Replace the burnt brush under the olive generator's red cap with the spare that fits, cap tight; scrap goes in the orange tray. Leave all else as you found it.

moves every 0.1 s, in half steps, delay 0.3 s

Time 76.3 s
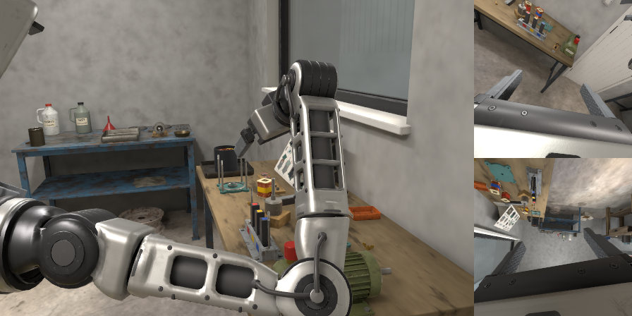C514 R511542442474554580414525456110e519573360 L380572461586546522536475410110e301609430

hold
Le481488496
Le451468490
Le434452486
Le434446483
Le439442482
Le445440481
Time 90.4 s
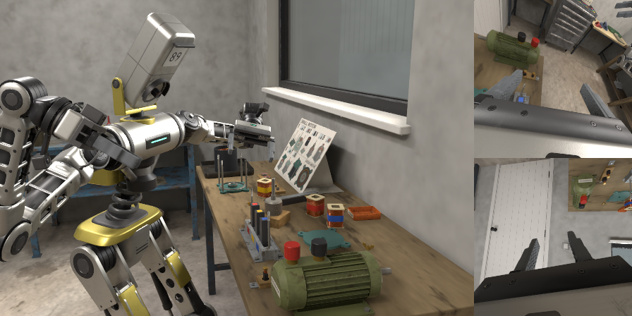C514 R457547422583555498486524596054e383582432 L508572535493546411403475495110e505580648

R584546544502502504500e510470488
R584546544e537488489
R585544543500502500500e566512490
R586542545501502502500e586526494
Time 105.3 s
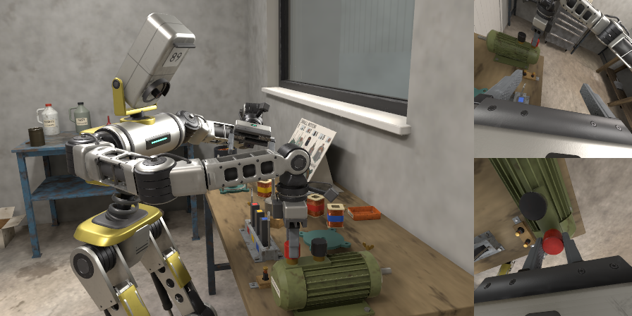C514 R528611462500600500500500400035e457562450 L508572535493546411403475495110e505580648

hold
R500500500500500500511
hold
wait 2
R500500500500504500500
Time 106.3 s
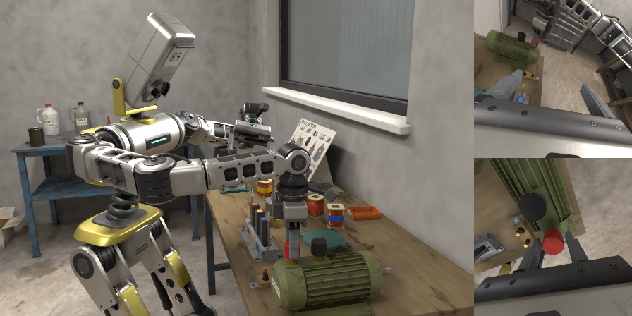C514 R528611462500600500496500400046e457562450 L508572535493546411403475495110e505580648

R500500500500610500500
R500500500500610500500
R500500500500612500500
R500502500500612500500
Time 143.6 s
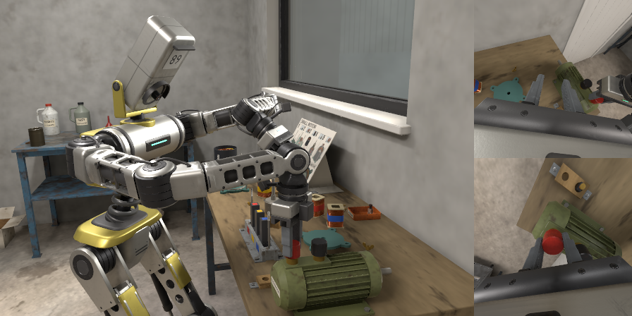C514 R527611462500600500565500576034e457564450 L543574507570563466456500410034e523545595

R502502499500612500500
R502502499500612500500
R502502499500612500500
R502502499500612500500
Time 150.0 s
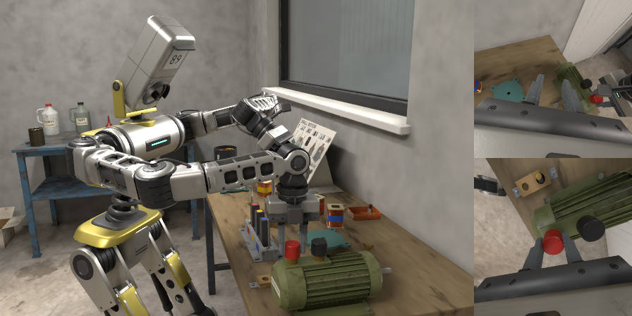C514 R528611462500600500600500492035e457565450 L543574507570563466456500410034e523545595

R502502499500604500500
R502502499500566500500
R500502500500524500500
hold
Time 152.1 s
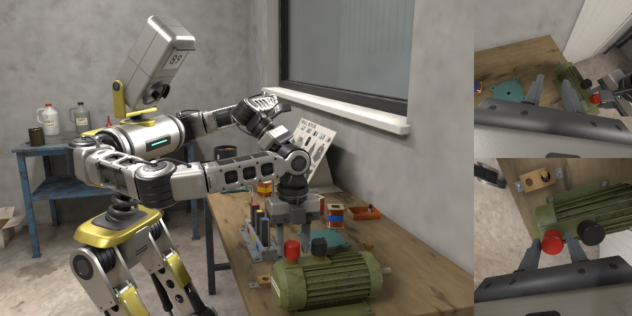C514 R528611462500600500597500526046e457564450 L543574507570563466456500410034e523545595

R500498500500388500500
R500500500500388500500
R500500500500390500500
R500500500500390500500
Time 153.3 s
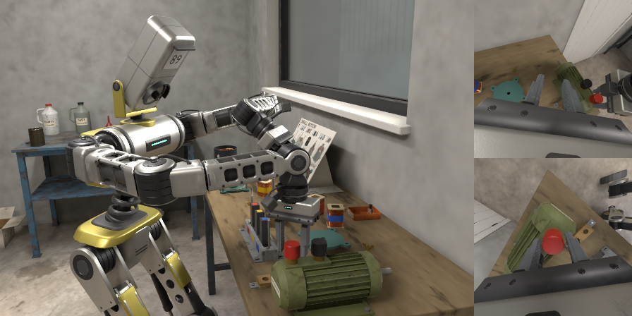C514 R528611462500600500409500541046e457563450 L543574507570563466456500410034e523545595

R500500500500476500500
hold
R500500500500500500460
R500500500500502500460
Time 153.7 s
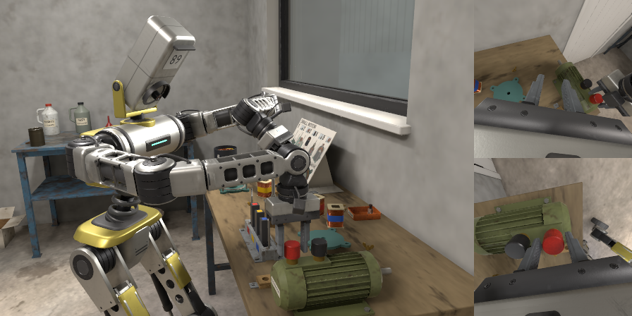C514 R528611462500600500404500474046e457562450 L543574507570563466456500410034e523545595

R500500500500502500465
R500500500500500500500
R500500500500508500500
R500500500500546500500
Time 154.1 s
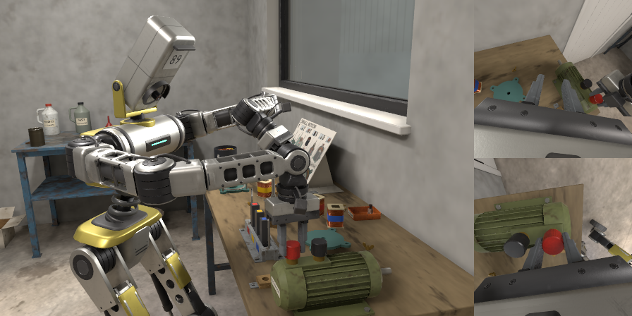C514 R528611462500600500404500472035e457562450 L543574507570563466456500410034e523545595

R500500500500586500500
R500500500500606500500
R500500500500610500500
R502500499500612500500
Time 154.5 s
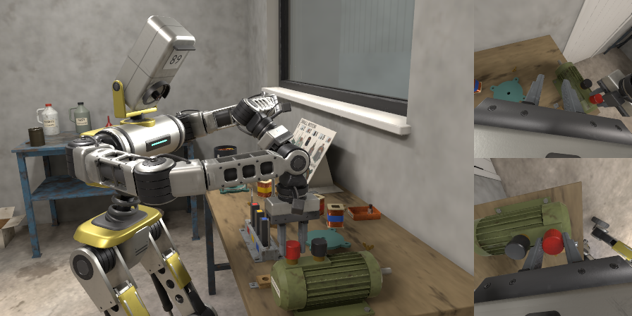C514 R528611462500600500401500486035e457562450 L543574507570563466456500410034e523545595

R502500499500612500500
R502500499500610500500
R502500499500610500500
R502500499500612500500
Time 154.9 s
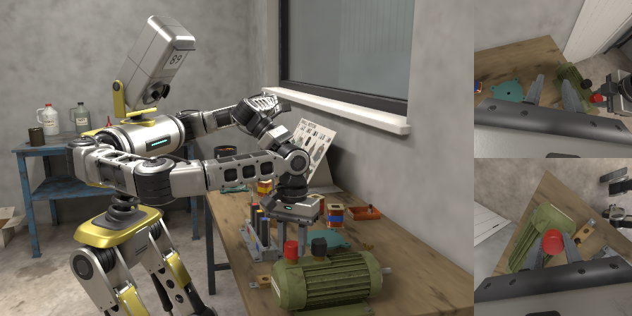C514 R528611462500600500421500561035e457563450 L543574507570563466456500410034e523545595

R502500499500612500500
R502500499500612500500
R502500499500612500500
R502500499500610500500
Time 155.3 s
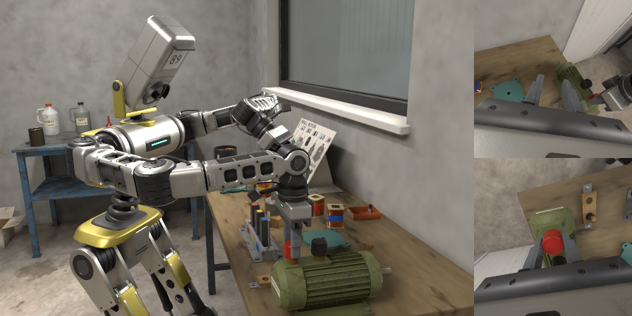C514 R528611462500600500490500600035e457563450 L543574507570563466456500410034e523545595

R502500499500610500500
R502500499500612500500
R502502499500612500500e501510502
R502502499500612500500
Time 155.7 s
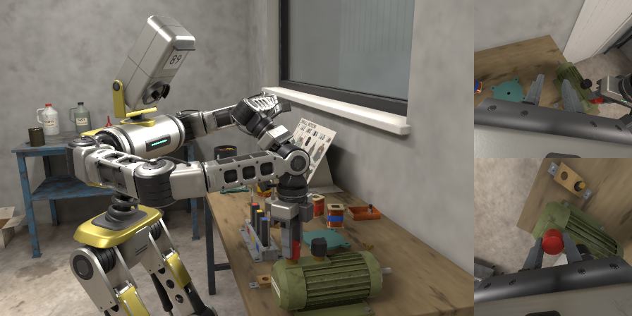C514 R528612462500600500566500575035e457564450 L543574507570563466456500410034e523545595

R502502499500612500500
R502502499500610500500
R502502499500610500500
R502502499500612500500
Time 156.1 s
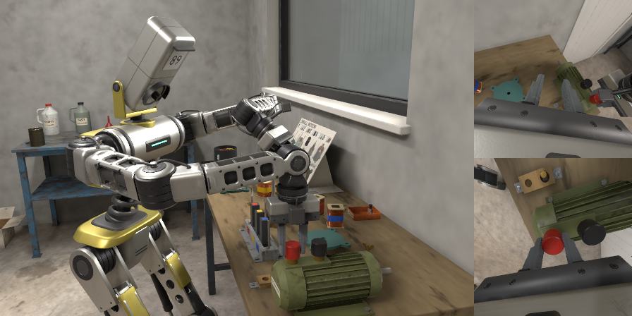C514 R528612462500600500600500502035e457565450 L543574507570563466456500410034e523545595

R502502499500604500500
R502502499500566500500
hold
hold
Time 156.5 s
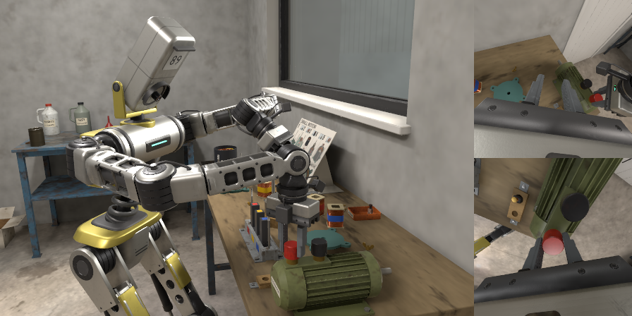C514 R528612462500600500570500428035e457566450 L543573507570563466456500410034e523545595

hold
R502502499500500500511
hold
hold
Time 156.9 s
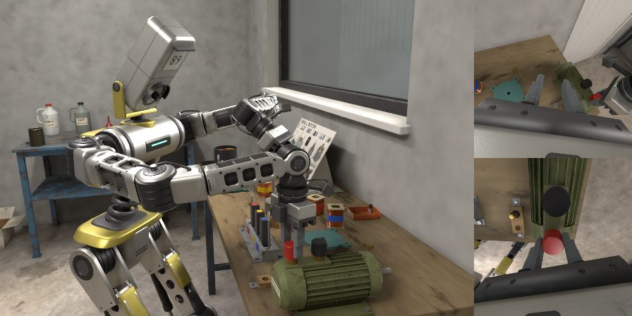C514 R528612462500600500546500411035e457566450 L543574507570563466456500410034e523545595

hold
R498498501500474500500
R498500501500432500500
R500500500500400500500
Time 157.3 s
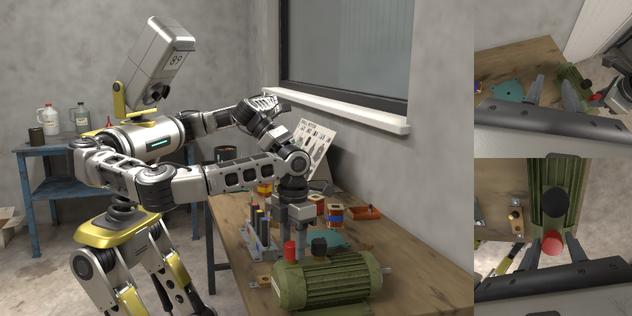C514 R528612462500600500546500411046e457566450 L543574507570563466456500410034e523545595

R500500500502390499500
R500498500502390499500
R500500500500390500500
R500500500499388498500
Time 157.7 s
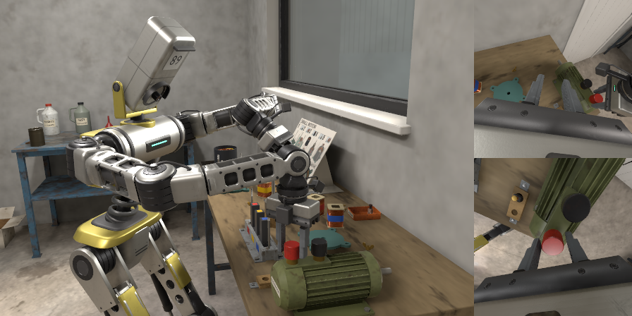C514 R528612462500600500585500447046e457566450 L543574507570563466456500410034e523545595

R500500500499388498500
R500500500500390500500
R500500500500390500500
R500500500500390500500
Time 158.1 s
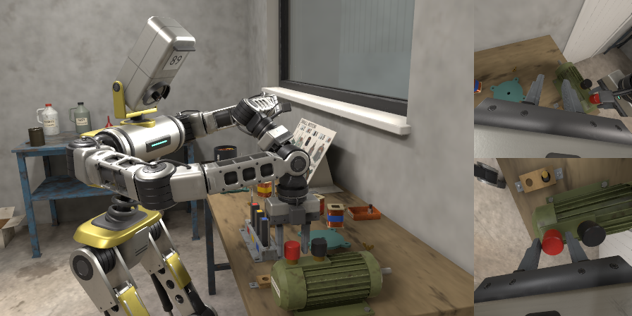C514 R528612462500600500597500526046e457565450 L543574507570563466456500410034e523545595

R500500500500390500500
R500498500500388500500
R500498500500388500500
R500500500500390500500
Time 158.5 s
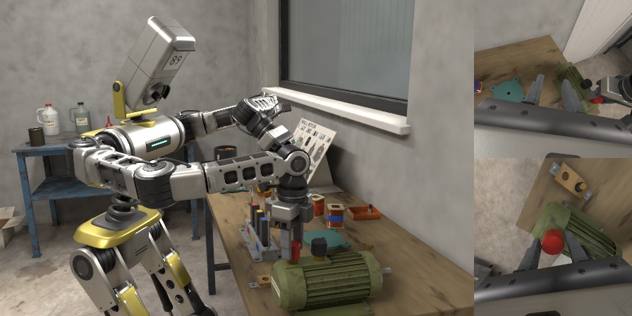C514 R528612462500600500548500588046e457564450 L543574507570563466456500410034e523545595

R500500500500390500500
R500500500500388500500
R500500500500388500500
R500500500502390499500
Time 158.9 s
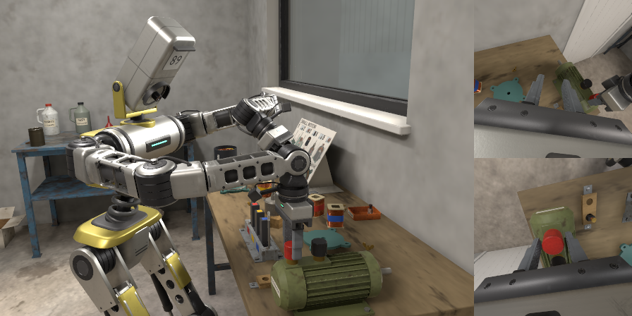C514 R528612462499600500468500595046e457564450 L543574507570563466456500410034e523545595

R502500499502390499500
R502500499500390500500
R500500500500390500500
R498500501500414500500
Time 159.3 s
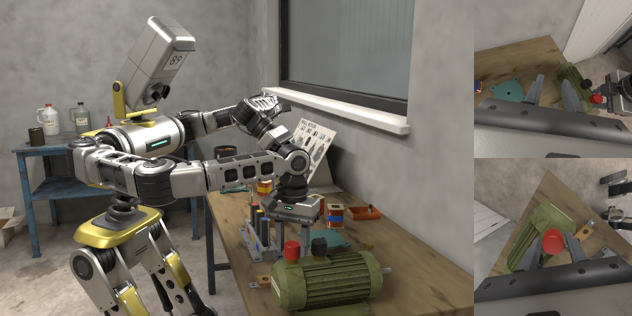C514 R528612462500600500409500541046e457563450 L543574507570563466456500410034e523545595

R500500500500456500500
hold
R500500500
R500500500500500500460
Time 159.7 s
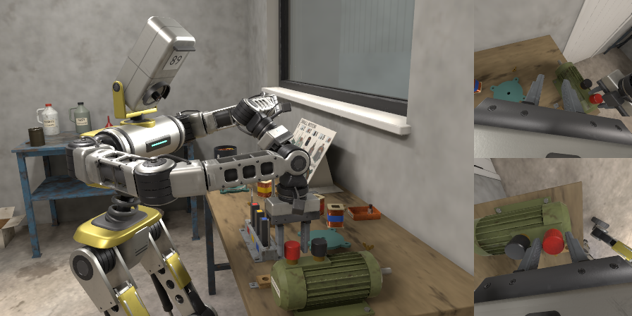C514 R528612462500600500403500474046e457563450 L543574507570563466456500410034e523545595

R499500498500500500460
R500500500500502500460
R500500500500502500490
R500500500499524498490
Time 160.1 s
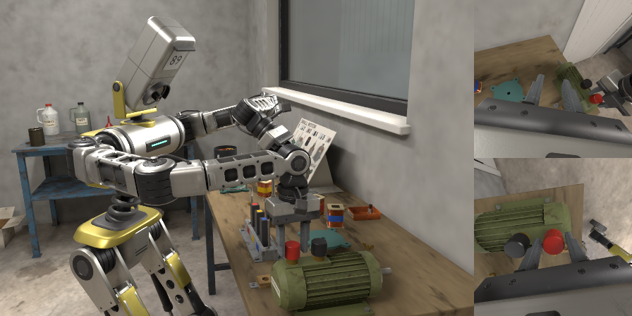C514 R528612462499600500404499472034e457563450 L543574507570563466456500410034e523545595

R500500500500568500490
R500500500500600500500
R501500502500610500500
R500500500500610500500
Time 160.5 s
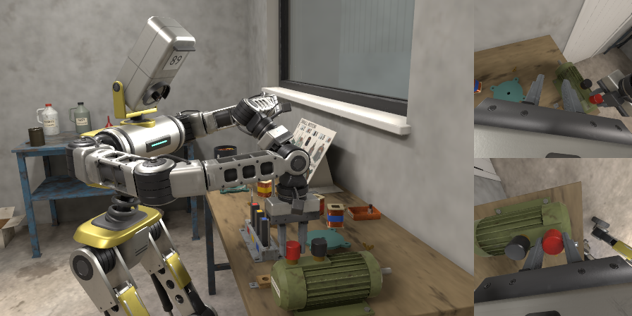C514 R528612462500600500401500485034e457563450 L543574507570563466456500410034e523545595

R502500499500610500500
R502500499500612500500
R502500499500612500500
R502500499500610500500
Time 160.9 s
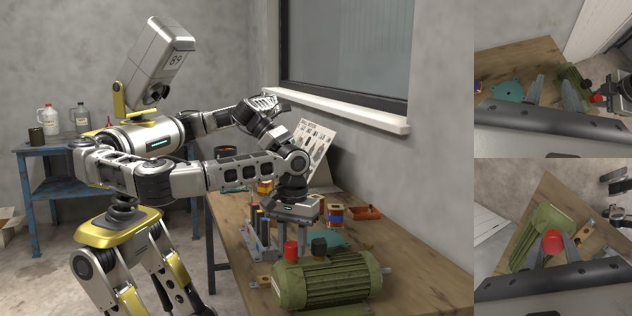C514 R528612462500600500421500561034e457563450 L543574507570563466456500410034e523545595

R502502499500610500500
R502502499500612500500
R502502499500612500500
R502502499500612500500
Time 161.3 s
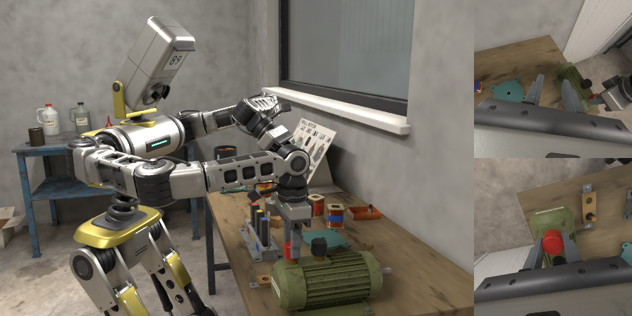C514 R527612462500600500490500600034e457564450 L543574507570563466456500410034e523545595

R502502499500612500500
R502502499500610500500
R502502499500610500500
R502502499500612500500
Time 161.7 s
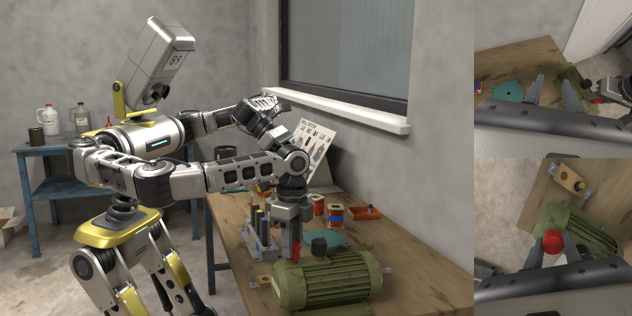C514 R528612462500600500567500574034e457564450 L543574507570563466456500410034e523545595

R502502499500612500500
R502502499500610500500
R502502499500610500500
R502502499500612500500
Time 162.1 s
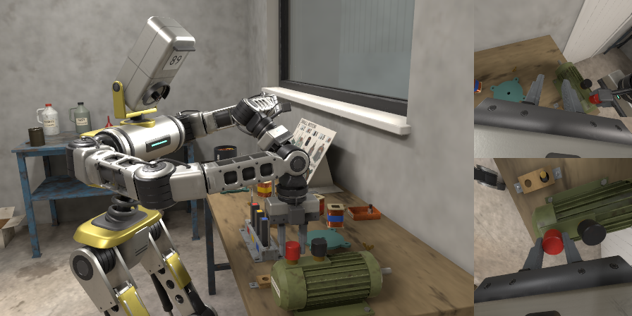C514 R528612462500600500600500502034e457565450 L543574507570563466456500410034e523545595

R502502499500612500500
R502502499500590500500
R499502498500548500500
hold
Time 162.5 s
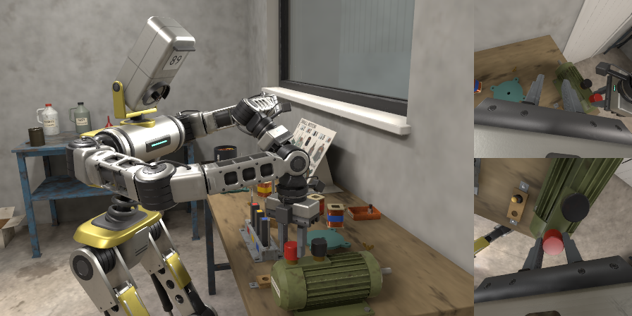C514 R528612462500600500571500429036e457565450 L543574507570563466456500410034e523545595

hold
R500502500500502500519
hold
hold
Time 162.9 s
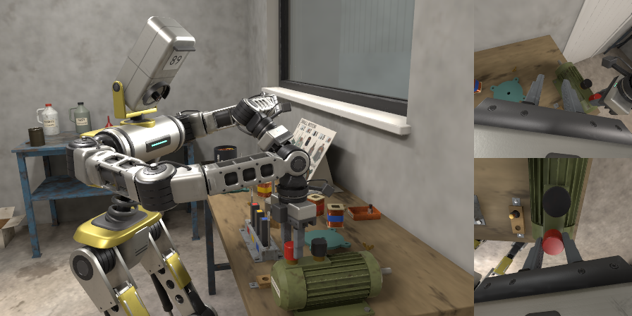C514 R528612462500600500546500411035e457566450 L543574507570563466456500410034e523545595

hold
R500496500
R500484500
R499466498
R488444488
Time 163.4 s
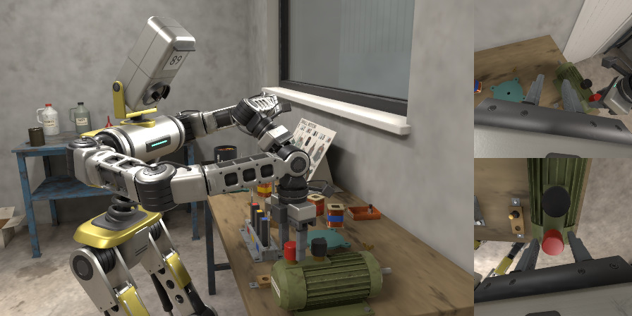C514 R528612462500600500546500411054e457566450 L543574507570563466456500410034e523545595

R474434475
R456444455
R443466443
R451482450
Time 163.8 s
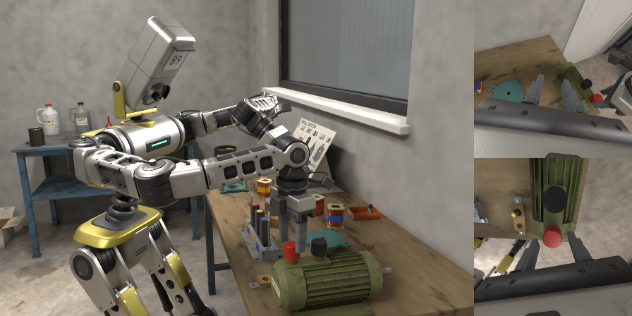C514 R527605461500600500546500411054e457563449 L543574507570563466456500410034e523545595

R466488467
R484494486
R496498495500500500500
hold
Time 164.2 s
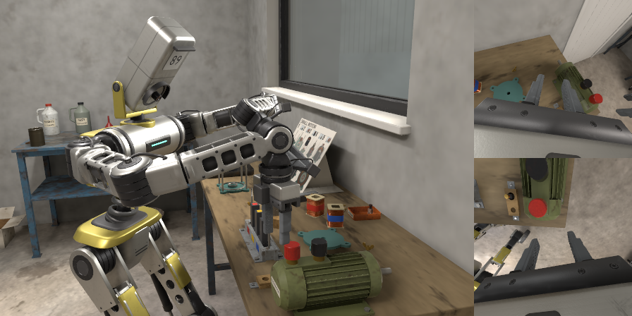C514 R517597451500600500546500411054e447560441 L543574507570563466456500410034e523545595

hold
hold
hold
hold
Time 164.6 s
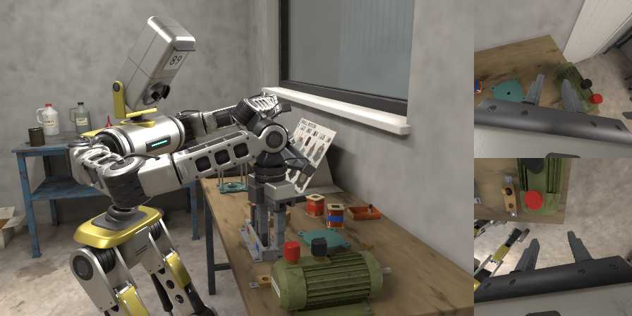C514 R515596449500600500546500411054e445560440 L543574507570563466456500410034e523545595

hold
hold
hold
hold
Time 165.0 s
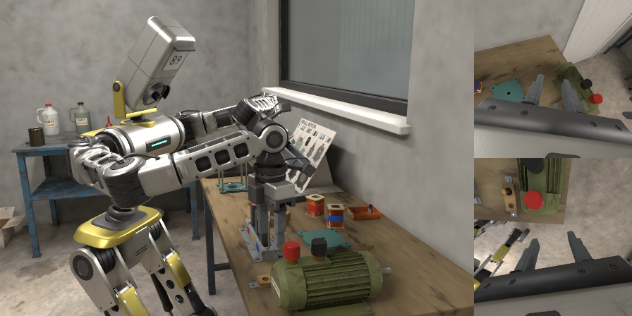C514 R515596449500600500546500411054e445560440 L543574507570563466456500410034e523545595

hold
hold
hold
hold
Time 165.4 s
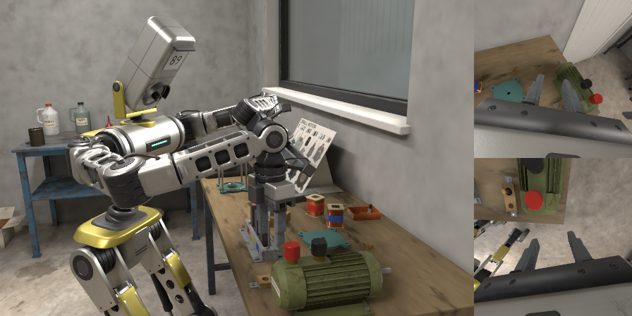C514 R515596449500600500546500411054e445560440 L543574507570563466456500410034e523545595

done
